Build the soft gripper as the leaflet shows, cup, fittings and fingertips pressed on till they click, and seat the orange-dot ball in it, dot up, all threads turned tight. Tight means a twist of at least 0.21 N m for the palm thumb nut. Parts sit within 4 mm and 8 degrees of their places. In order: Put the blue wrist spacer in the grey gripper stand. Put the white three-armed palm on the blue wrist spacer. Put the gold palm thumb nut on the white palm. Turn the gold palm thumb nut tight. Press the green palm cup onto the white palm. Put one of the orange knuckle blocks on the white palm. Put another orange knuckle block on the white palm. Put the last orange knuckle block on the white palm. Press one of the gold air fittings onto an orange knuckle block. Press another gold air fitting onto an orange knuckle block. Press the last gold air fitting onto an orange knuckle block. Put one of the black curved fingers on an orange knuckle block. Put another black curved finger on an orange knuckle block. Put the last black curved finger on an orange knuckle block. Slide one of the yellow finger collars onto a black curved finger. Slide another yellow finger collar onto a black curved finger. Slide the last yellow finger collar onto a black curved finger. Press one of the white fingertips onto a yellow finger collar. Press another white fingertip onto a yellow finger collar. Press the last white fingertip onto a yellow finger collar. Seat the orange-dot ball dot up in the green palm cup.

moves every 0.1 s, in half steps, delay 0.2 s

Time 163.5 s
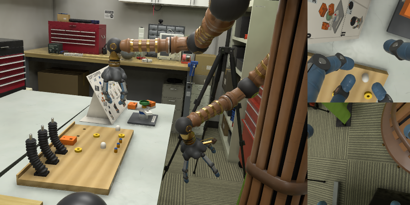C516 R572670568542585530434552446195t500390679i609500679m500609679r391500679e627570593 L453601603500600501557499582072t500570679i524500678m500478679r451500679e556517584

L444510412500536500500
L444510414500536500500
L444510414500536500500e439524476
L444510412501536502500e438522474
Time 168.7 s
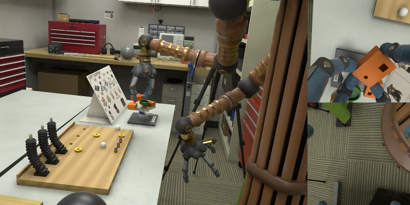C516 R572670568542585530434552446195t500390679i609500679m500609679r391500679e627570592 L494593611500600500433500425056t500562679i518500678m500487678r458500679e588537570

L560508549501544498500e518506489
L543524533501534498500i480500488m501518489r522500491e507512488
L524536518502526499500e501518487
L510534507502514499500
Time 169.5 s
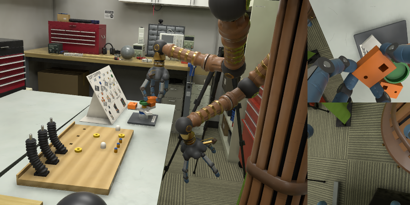C516 R573670568542585530434552446195t500390679i609500679m500609679r391500679e627570593 L511600625500600500407500463056t500562679i518500678m500486678r458500679e596540565

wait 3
L501500498
L501504498
L499508498
L499508498
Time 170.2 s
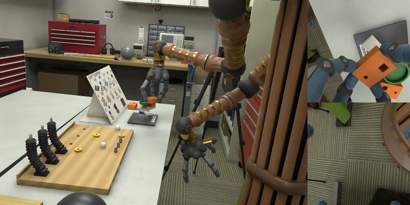C516 R573670568542585530434552446195t500390679i609500679m500609679r391500679e627570593 L511601625500600500407501462056t500562679i518500678m500486678r458500679e596540565

L499508498
L499508498
L499508496
L501508498
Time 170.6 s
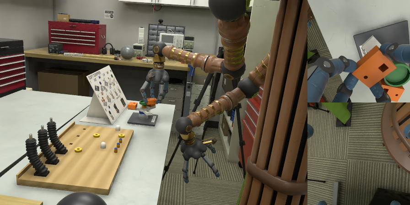C516 R573670568542585530434552446195t500390679i609500679m500609679r391500679e627570593 L511603625500600500407501462056t500562679i518500678m500486678r458500679e595541564

L501508498
L499508498
L499508498
L499508498
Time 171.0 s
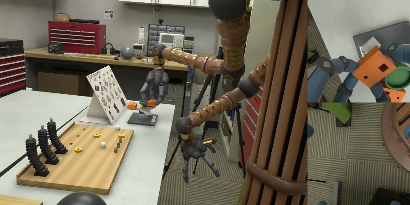C516 R573670568542585530434552446195t500390679i609500679m500609679r391500679e627570593 L511605625500600500407500462056t500562679i518500678m500486678r458500679e595542564

L499508498
L501508498501498502500
L501508498
L499508498m500517490e495496506
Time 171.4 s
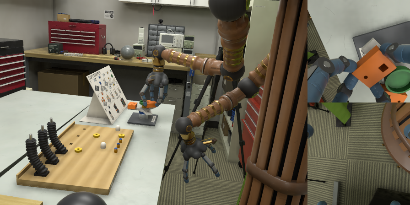C516 R573670568542585530434552446195t500390679i609500679m500609679r391500679e627570593 L511608625500600500407501462056t500562679i518500678m500486678r458500679e595543563

L499508498
L499508498
L499508498
L501508498
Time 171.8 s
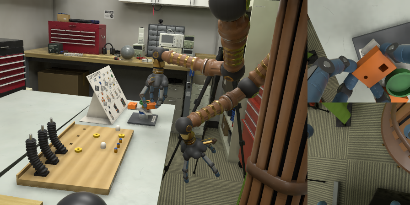C516 R573670568542585530434552446195t500390679i609500679m500609679r391500679e627570593 L511610625500600500408500462056t500562678i518500678m500486678r458500679e595543563

L501508498
L502508499
L500510500
L499510498
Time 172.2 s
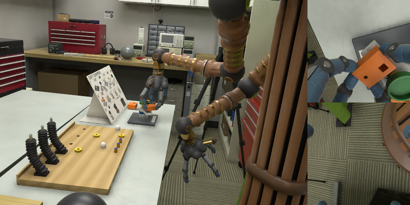C516 R573670568542585530434552446195t500390679i609500679m500609679r391500679e627570593 L511612625500600500408500462056t500562678i518500678m500486678r458500679e595544562

L501508498
L501508498
L499506498
L499502498
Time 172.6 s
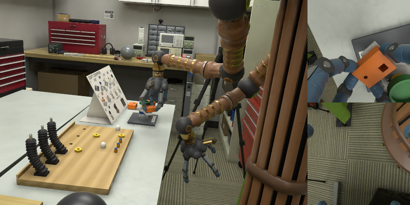C516 R573670568542585530434552446195t500390679i609500679m500609679r391500679e627570593 L511615625500600500408500462056t500562678i518500678m500486678r458500679e594545562

hold
hold
Lt500513500i504500500m500496500r496500499
Lt500514500
Lt500515500i504500500
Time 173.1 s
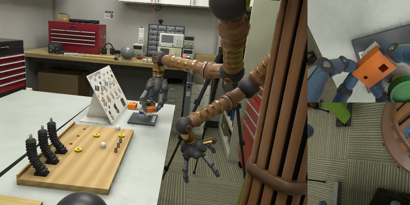C516 R573670568542585530434552446195t500390679i609500679m500609679r391500679e627570593 L511615625499600500408500462056t500562678i518500678m500486678r458500678e594546561

Lt500503500i504499500m500496500r494499500
Lt500496500i504500500m500496500r493500501
L501498498t500493500m500496500r491501502
Lr493502502
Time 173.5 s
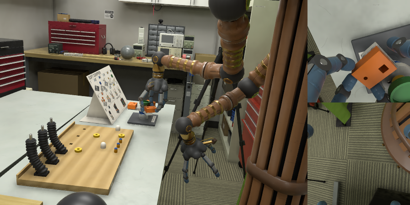C516 R572670568542585530434552446195t500390679i609500679m500609679r391500679e627570593 L511616625500600500408500462074t500575678i523500678m500482678r453499678e594546561

Lm500499500
Lr499503501
Lr503503500
Lr506503499
Lr508503498
L499496498r508502498
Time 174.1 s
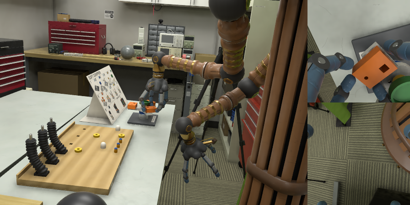C516 R573670568542585530434552446195t500390679i609500679m500609679r391500679e627570593 L511616625500600500408500462071t500570678i525500678m500479678r448500680e594546561

L499484498r505501498
L499470498r500499499
L501462498r494498500e500480515
L501462498499500498500r492498501
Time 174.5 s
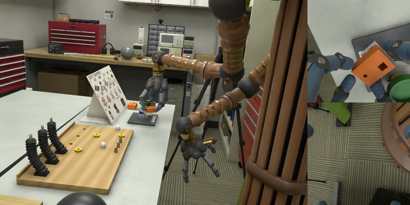C516 R573670568542585530434552446195t500390679i609500679m500609679r391500679e627570593 L511613625500600500408500462071t500570678i525500678m500479678r457501677e594546562

L501468498m500500501r495499502
L499476498i500500501m500499501
L499486498
hold
